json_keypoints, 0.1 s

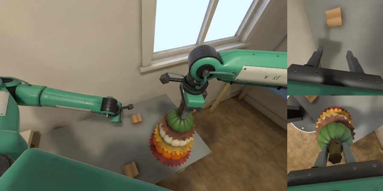R 427 -64 427, 0 0 -100, 98 18 0, 37. L 495 261 176, 37 1 -93, -91 -22 -36, 61. Base. Camera 133 20 792, 67 17 -72, 24 -97 0
{"right": {"points": [427.2, -63.5, 546.8, 399.2, -69.1, 426.8, 455.1, -58.7, 426.7]}, "left": {"points": [450.9, 259.6, 287.2, 458.7, 252.5, 160.9, 532.1, 270.1, 190.5]}, "base": [0.0, 0.0, 0.000]}

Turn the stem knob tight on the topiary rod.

{"right": {"points": [427.9, -62.8, 547.2, 403.2, -55.2, 427.3, 451.7, -71.3, 427.2]}, "left": {"points": [451.0, 259.8, 286.8, 458.7, 252.7, 160.6, 532.1, 270.3, 190.1]}, "base": [0.1, 0.0, 0.000]}
